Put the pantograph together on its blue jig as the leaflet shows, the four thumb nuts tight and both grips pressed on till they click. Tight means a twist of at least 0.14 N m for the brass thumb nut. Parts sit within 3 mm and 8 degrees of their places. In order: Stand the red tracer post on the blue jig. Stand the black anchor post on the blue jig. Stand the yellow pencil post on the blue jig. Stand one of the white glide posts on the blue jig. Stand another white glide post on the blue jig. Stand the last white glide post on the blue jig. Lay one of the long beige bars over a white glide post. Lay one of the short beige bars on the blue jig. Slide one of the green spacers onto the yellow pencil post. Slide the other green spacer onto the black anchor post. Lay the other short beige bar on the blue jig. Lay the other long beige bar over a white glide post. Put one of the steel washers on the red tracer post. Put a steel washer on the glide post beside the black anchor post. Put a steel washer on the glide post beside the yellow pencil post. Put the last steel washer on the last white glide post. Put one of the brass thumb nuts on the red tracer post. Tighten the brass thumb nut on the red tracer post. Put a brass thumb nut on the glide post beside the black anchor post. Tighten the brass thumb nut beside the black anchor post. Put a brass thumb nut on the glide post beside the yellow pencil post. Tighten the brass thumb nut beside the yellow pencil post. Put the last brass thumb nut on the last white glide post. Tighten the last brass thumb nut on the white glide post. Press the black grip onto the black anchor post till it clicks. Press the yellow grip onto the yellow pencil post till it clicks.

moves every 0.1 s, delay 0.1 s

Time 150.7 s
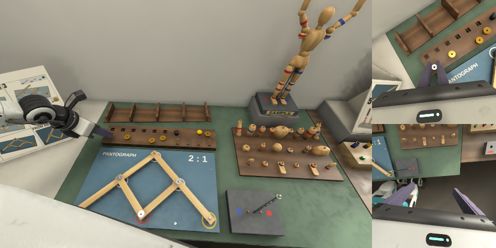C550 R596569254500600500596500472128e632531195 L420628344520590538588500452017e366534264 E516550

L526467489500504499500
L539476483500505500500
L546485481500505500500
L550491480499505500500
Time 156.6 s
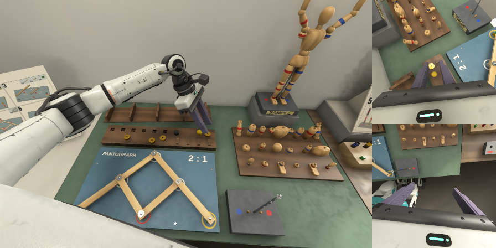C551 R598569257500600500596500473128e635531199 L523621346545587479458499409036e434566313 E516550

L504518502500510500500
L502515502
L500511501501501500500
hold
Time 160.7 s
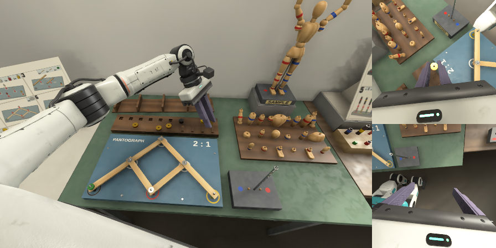C550 R598569254500600500596500473128e635532195 L525616344542587473445500417023e442562310 E516550

hold
hold
hold
hold
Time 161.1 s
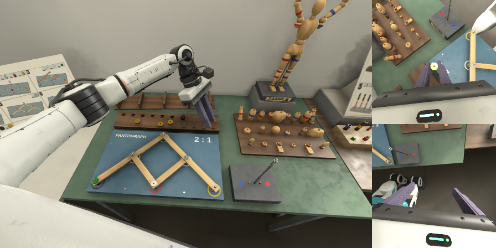C550 R595569257500600500596500472128e631531198 L523617348541587472443500418023e440561316 E516550

hold
hold
L494496494
L488492487
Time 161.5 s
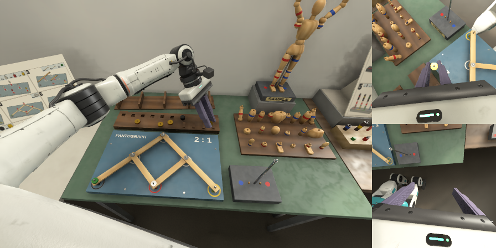C550 R595569257500600500596500472128e631531198 L523616348541587472443500418023e440561316 E516550

L481492479
L474495472
L470497467
L468497465
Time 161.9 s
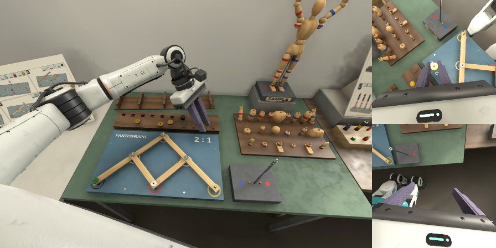C550 R595569257500600500596500472128e631532198 L515613339541587473444501417023e426564314 E516550

L467498464
L467500464
L467501464
L467501464
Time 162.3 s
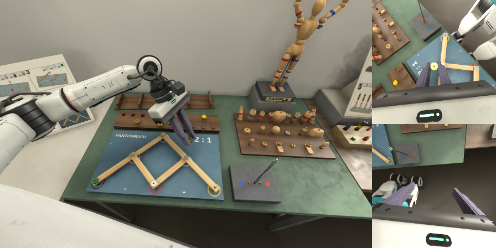C550 R595569257500600500596500472128e631532198 L500613324541587473444501417023e407565307 E516550

L467503464
L467505464
L467506465
L469508466
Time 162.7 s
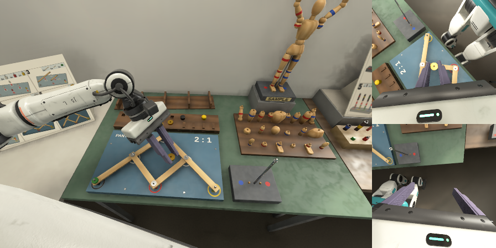C550 R595569257500600500596500472128e631532198 L486614308541587473444501417023e389563297 E516550

L474512471
L480515478
L489515488
L496513496
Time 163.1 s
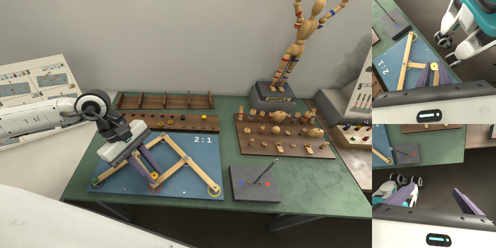C550 R595569257500600500596500472128e631532199 L474619295542587472443501418023e377557285 E516550

L499509500
L500504501
hold
hold
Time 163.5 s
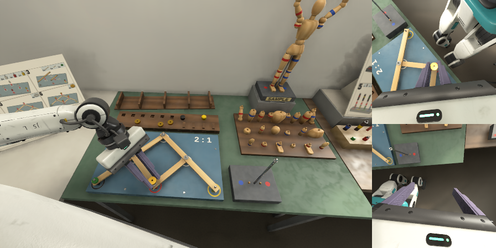C550 R595569257500600500596500472128e631531198 L473623294541587472443500418023e376557284 E516550

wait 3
L501502500
L501504500
L501506500
L500507500
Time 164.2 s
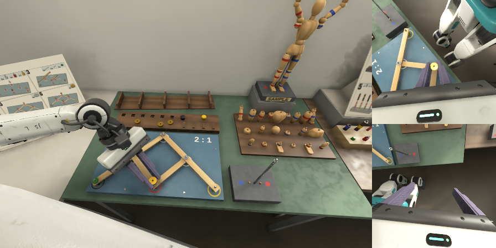C550 R595569257500600500596500472128e631531199 L473624295541587472443500418023e377558284 E516550

L500506500
L500504500
L500502500
L500501500
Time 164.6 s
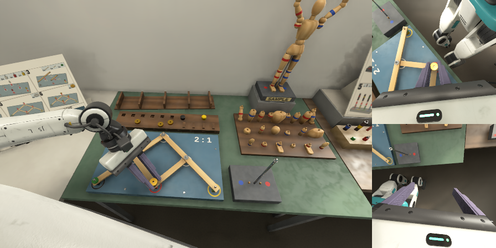C550 R595569257500600500596500472128e631531199 L473627295541587472443500418023e377559284 E516550

hold
hold
L500501500500500500515
L500501500500500500513
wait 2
L500501500502500504500
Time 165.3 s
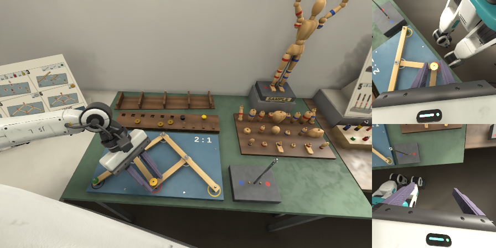C550 R595569257500600500596500472128e631532199 L473627295541587472443500418038e377559284 E516550

L499502500506500509500
L499501501509500513500
L498501501510500514500
L498502502510500514500
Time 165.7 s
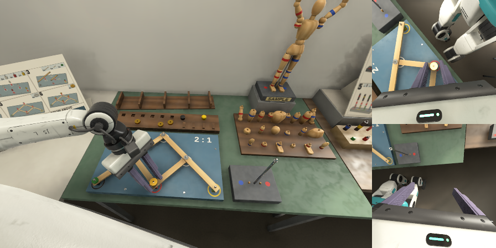C550 R595569257500600500596500472128e631531199 L473627295531593479443500418036e380561288 E516550

L498502502509500514500
L498502502509500514500
L498502501510500515500
L499501501507488512500
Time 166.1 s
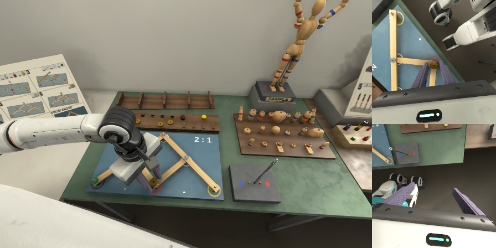C550 R595569257500600500596500472128e631531199 L472628296507600495443500418036e394569298 E516550

L500500501503467505500
L499501500500453501500
L500500499500449500500
L500500500500460500500
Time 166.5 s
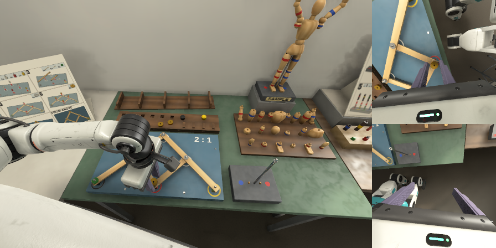C550 R595569257500600500596500472128e631531199 L472629296500600500483500401036e397572298 E516550

L500500500500481500500
L500500500500495500500
hold
hold
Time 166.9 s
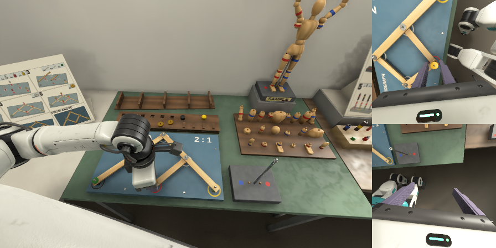C550 R595569257500600500596500472128e631531199 L472628296500600500520500402036e398575297 E516550

L500501499
L500501499500500500464
hold
hold
hold
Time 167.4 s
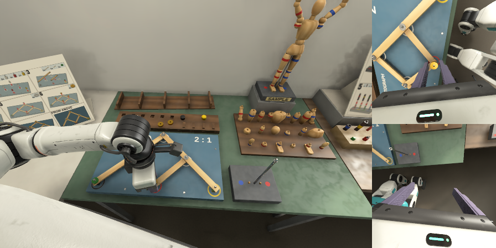C550 R595569257500600500596500472128e631531199 L472629296500600500520500402033e398575297 E516550

hold
hold
L500500500500504500500
L500500500500522500500
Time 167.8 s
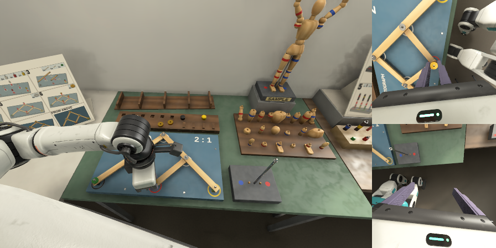C550 R595569257500600500596500472128e631531199 L472629295500600500519500402023e398575297 E516550

L500500500500542500500
L500500500500551500500
L500500500500552500500
L500500500500552500500
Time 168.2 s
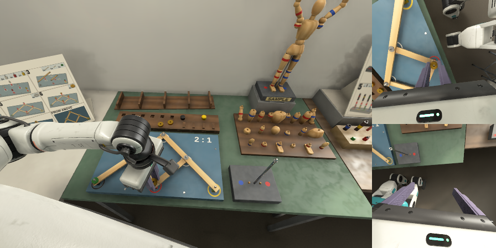C550 R595569257500600500596500472128e631531199 L472629296500600500449500414023e397570299 E516550

L500500500500552500500
L500500500499552500500
L500500500499552501500
L500500499500552500500
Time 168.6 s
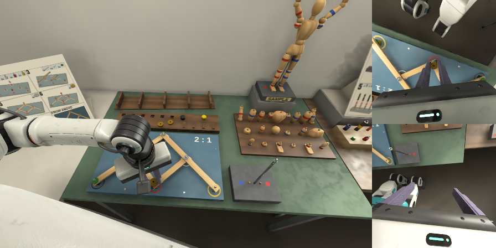C550 R595569257500600500596500472128e631531199 L472629296500600500406500467023e397567301 E516550

L500500499500552500500
L500500499500552500500
L500500500500552501500
L500500500500552501500
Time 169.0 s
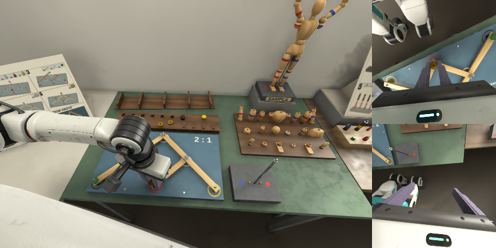C550 R595569257500600500596500472128e631531199 L472629296500600501415500553023e397562303 E516550

L500500500499552500500
L500500500499552500500
L500500500500548500500
L500500500500530500500
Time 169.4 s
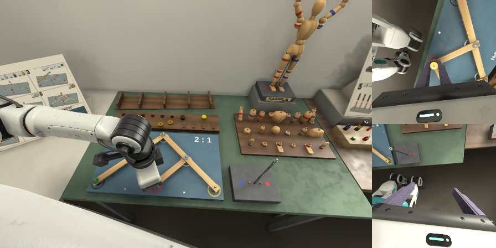C550 R595569257500600500596500472128e631531199 L472629296500600500477500597023e397559305 E516550

hold
hold
hold
L500500500500500500515
L500500500500500500512
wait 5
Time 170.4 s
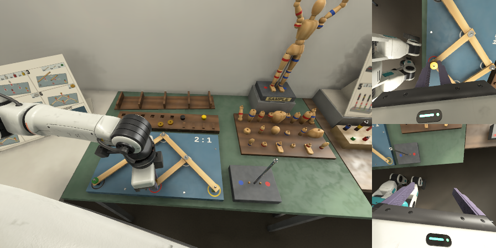C550 R595569257500600500596500472128e631531199 L472629296500600500485500599023e397559305 E516550

hold
hold
hold
L500500500501488500500
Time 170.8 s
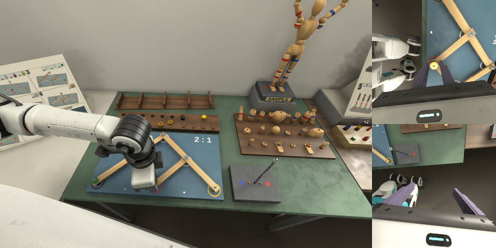C550 R595569257500600500596500472128e631531199 L472629296500600500485500599035e397559305 E516550

L500500500501466500500
L500500499500452500500
L500500500500447500500
L500500500500446500500
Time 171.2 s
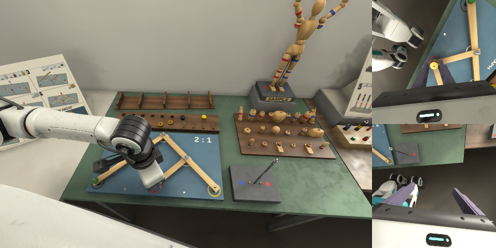C550 R595569257500600500596500472128e631531199 L472629295500600500437500577035e397561304 E516550

L500500500500447500500
L500500500500447500500e498506497
L500500500500447500500
L500500500500447500500
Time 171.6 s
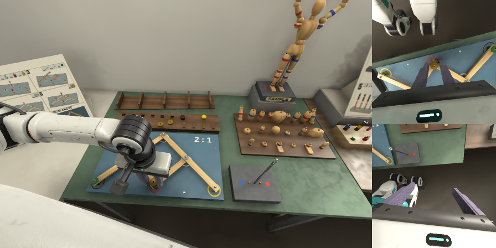C550 R595569257500600500596500472128e631531199 L472629295500600500400500506035e397564302 E516550

L500500500500446500500
L499500500500446500500
L500500500500447500500
L500500500500447500500
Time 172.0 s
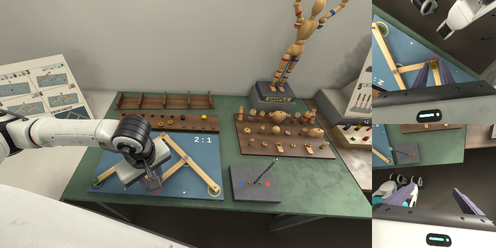C550 R595569257500600500596500472128e631531199 L472629295499600500435499424035e398569300 E516550

L500500500501447500500
L500500500501447500500
L501500500500447500500
L500500500500447500500
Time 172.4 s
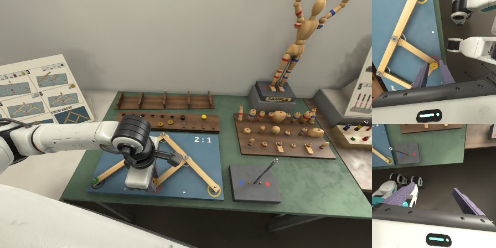C550 R595569257500600500596500472128e631531199 L472629295500600500501500400035e398573298 E516550

L500500500501446500500e500503498
L500500500501446500500
L500500500500447500500e500501499
L500501500500447500500e499498501
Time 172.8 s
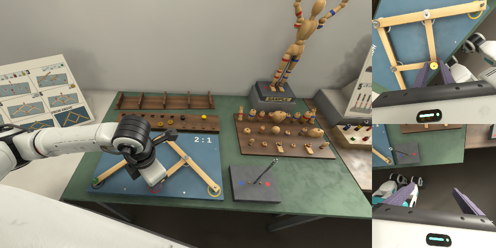C550 R595569257500600500596500472128e631532199 L472629295500600500574500432035e398576296 E516550

L500500500500447500500e499498501
L500500500500447500500e499499501
L500500500500447500500
L500500500500446500500e500500500
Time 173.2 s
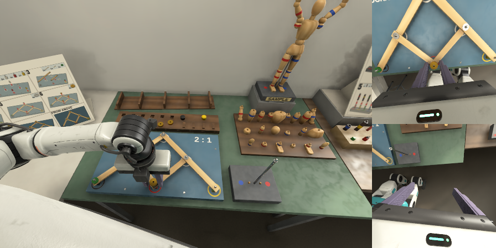C550 R595569257500600500596500472128e631532198 L472629296500600500600500507035e398575296 E516550

L500500500500446500500
L500500500500447500500
L500500499500447500500e503510494
L500500500500459500500
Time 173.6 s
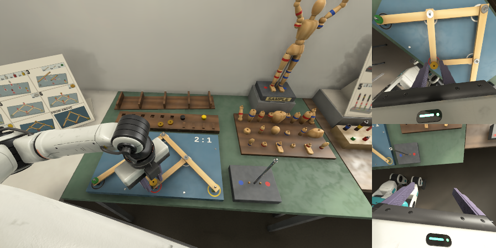C550 R595569257500600500596500472128e631532199 L472629295500600500554500584035e399578294 E516550

L500500501500481500500
L500500500500495501500
hold
L500500500500501500465
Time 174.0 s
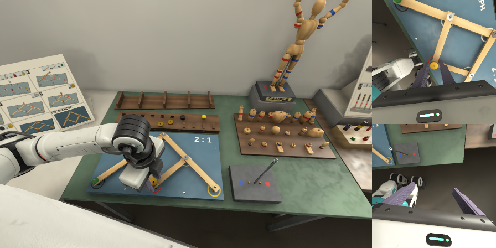C550 R595569257500600500596500472128e631531199 L472629295500600500538500592035e399579294 E516550

hold
hold
hold
hold
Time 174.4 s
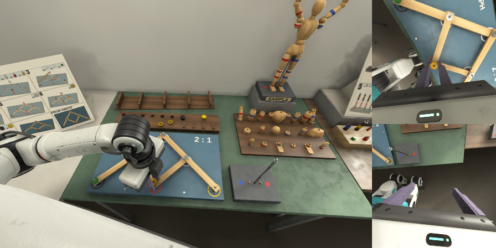C550 R595569257500600500596500472128e631531199 L472629295500600500539500592024e399579294 E516550

hold
L500500500500512500500
L500500500500534500500
L500500500500549500500
L500500500500554500500
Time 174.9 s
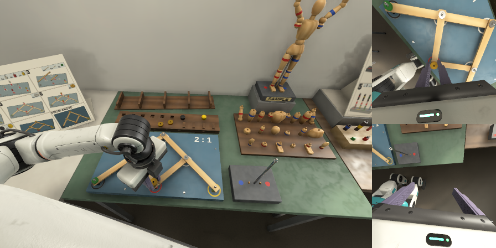C550 R595569257500600500596500472128e631531199 L472629295500600500560500580024e399578295 E516550

L500500500500555500500
L500500500500555500500
L500500500500554500500
L500500500500554500500
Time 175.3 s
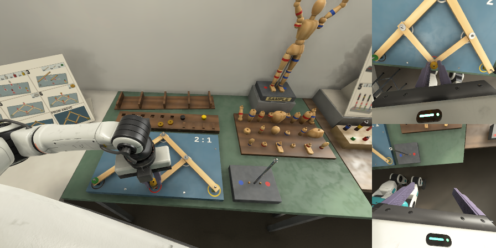C550 R595569257500600500596500472128e631531199 L472629295500600500600500509024e398573298 E516550

L500500500500554500500
L500500500500554500500
L500500500500555500500
L500500500500555500500e499487506
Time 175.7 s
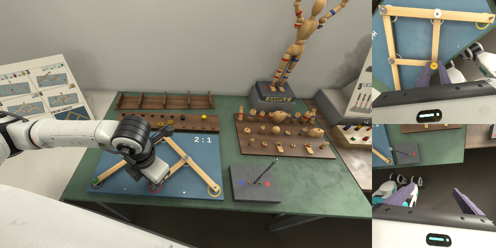C550 R595569257500600500596500472128e631531199 L472629295500600500574500433024e397568300 E516550

L500500500499554500500
L500500500499554500500
L500500500500554500500
L500500500500555500500
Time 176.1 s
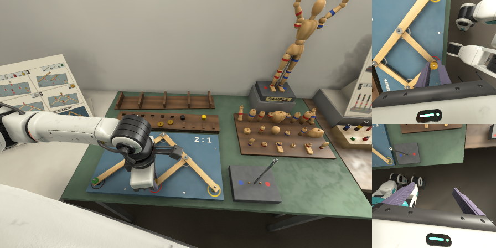C550 R595569257500600500596500472128e631531199 L472629295500600500499500400024e397564303 E516550

L500500500500555500500
L500500500500554500500
L500500500500554500500
L500500500500555500500
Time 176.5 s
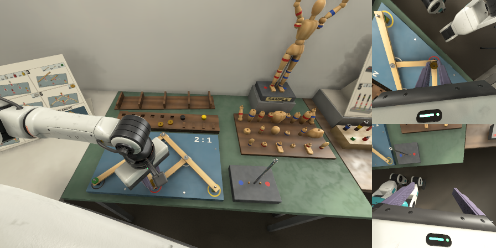C550 R595569257500600500596500472128e631532199 L472629296500600500425500433024e397560304 E516550

L500500500500555500500
L500500500500554501500e503489506
L500500500500554501500
L500500500500554500500
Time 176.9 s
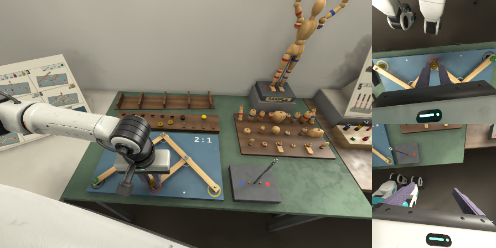C550 R595569257500600500596500472128e631531199 L472629296500600500401500511024e398556306 E516550

L500500500500554500500
L500500500500555500500
L500500500500555500500
L500500500500554500500
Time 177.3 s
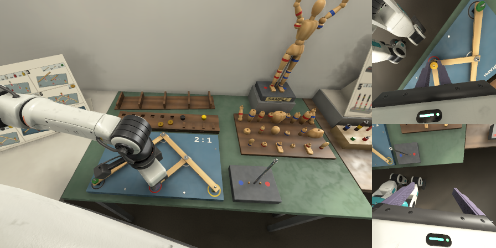C550 R598571256500600500596500473128e635533198 L475630293500600500440500580024e401554304 E516550

L500500500500542500500
L500500500500520500500
hold
hold
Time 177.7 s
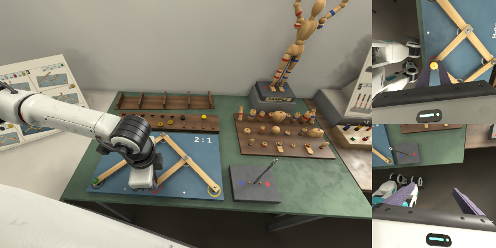C550 R598571256500600500596500473128e635533198 L475630293500600500495500600024e401552305 E516550

L500500500500500500515
L500500500500500500512
hold
hold
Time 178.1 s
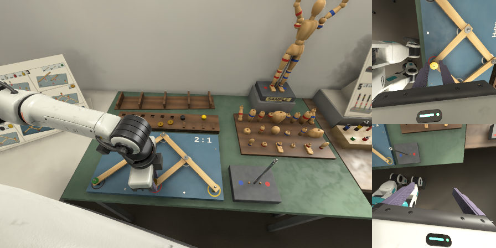C550 R598571256500600500596500473128e635533198 L475630293500600500495500600039e401552305 E516550

L500500500500496500500
L500500500500477500500
L500500500500457500500
L500500500500448500500e501504499
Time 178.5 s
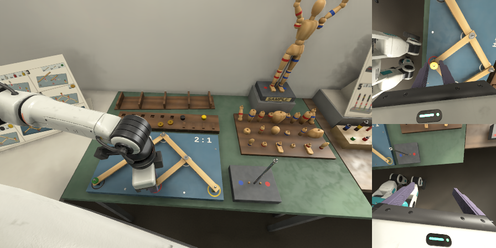C550 R598571256500600500596500473128e635533198 L475630293500600500471500596036e401552305 E516550

L500500500500446500500
L500500500500446500500
L500500500500446500500
L500500500500446500500
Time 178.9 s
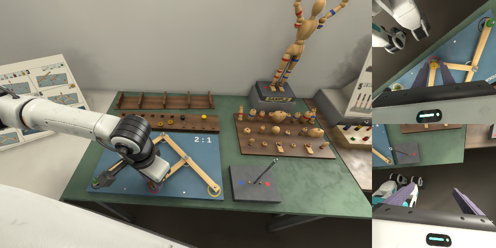C550 R595569257500600500596500472128e631531199 L472629295500600500411500545036e398554307 E516550

L500500500500446500500
L500500500500446500500
L500501500500446500500
L500501500500446500500
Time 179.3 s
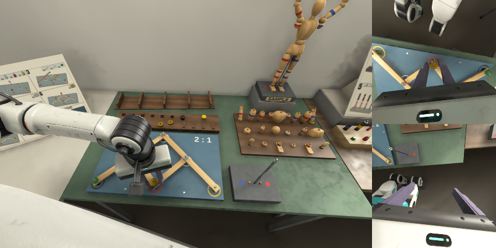C550 R595569257500600500596500472128e631531199 L472629295500600500407500464036e398558305 E516550

L500500500500446500500
L500500500500446500500e499505497
L500500500500447500500
L500500500501447500500
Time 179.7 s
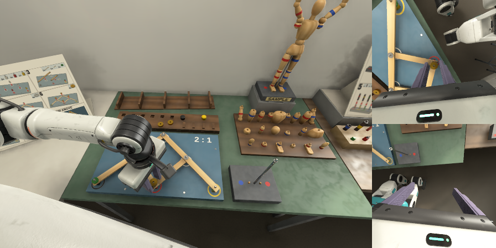C550 R595569257500600500596500472128e631532199 L472629296500600500463500407036e397562304 E516550

L500500500501446500500
L500500500500446500500
L500500500500446500500
L500500500500446500500
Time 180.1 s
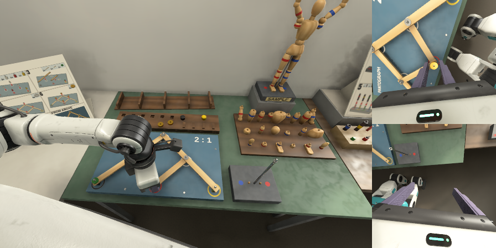C550 R598571256500600500596500473128e635533198 L475630293500600500544500410036e400567299 E516550

L500500500500446500500
L500500500501446500500
L500500500501446500500e501508496
L500500500500446500500
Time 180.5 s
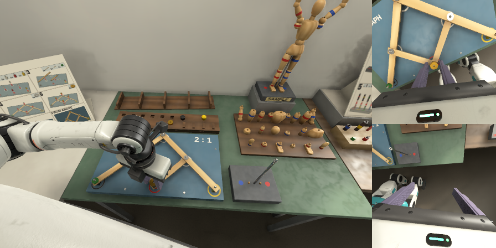C550 R598571256500600500596500473128e635533198 L475630293500600500596500472036e400571296 E516550

L500500500500446500500
L500500500500446500500
L500500500500447500500
L500500500500447500500
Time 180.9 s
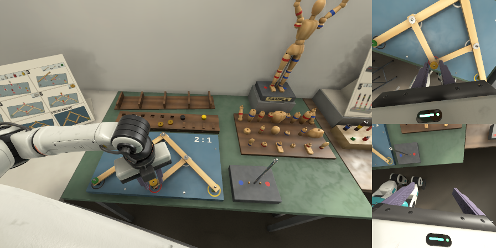C550 R595569257500600500596500472128e631531199 L472629296500600500586500551036e398574297 E516550

L500500500500450501500
L500500500500469501500
L500500500500489500500
hold
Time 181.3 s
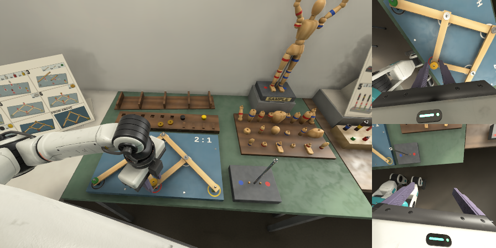C550 R595569257500600500596500472128e631531199 L472629296500600500543500590036e399579294 E516550

L500500500500500500464
hold
hold
hold
hold
